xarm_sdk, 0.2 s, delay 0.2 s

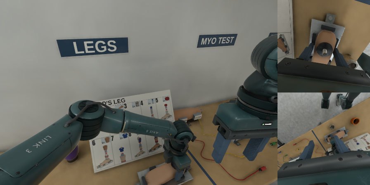R 339 -151 318, -1 0 -100, -26 97 0, 63. L 463 -59 41, 1 1 -100, -87 -50 -2, 63. Base. Camera 119 17 569, 87 16 -47, 19 -98 0
right.set_servo_cartesian([338.7, -150.7, 317.7, 180.0, -0.5, -165.0])
right.set_gripper_position(490)
left.set_servo_cartesian([462.6, -59.4, 40.6, -179.1, 0.2, -60.0])
left.set_gripper_position(488)
base.move(0.0, 0.0, 0.0)

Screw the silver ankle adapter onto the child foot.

right.set_servo_cartesian([338.7, -150.8, 318.1, 180.0, -0.5, -165.0])
left.set_servo_cartesian([462.6, -59.6, 57.6, -178.9, 0.8, -60.0])
left.set_gripper_position(559)
base.move(0.0, 0.2, 0.0)
